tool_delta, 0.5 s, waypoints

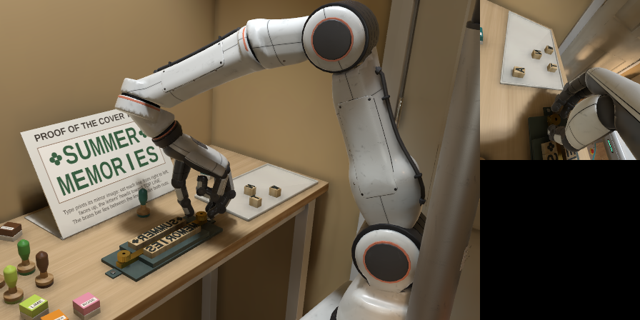R -65 525 1005, -2 100 -1, 96 2 29, 27, tips 22 43 176, 34 92 178, 9 90 177, -14 59 82, -31 59 74. Base. Camera 571, 2 37 93, 100 -5 0

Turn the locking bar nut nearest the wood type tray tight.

R498503507499499374493t499503501i499494500m500497501r500498512l501497511 B500500500
